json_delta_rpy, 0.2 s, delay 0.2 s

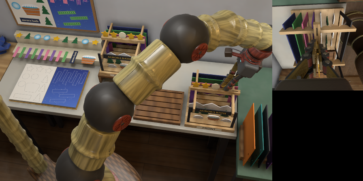R 667 -62 179, -16 25 -96, -83 -55 -1, 2. Base. Camera -62 -368 1172, 39 45 -81, 70 -71 -6

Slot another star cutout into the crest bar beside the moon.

{"arm": {"grip": 0.10}}
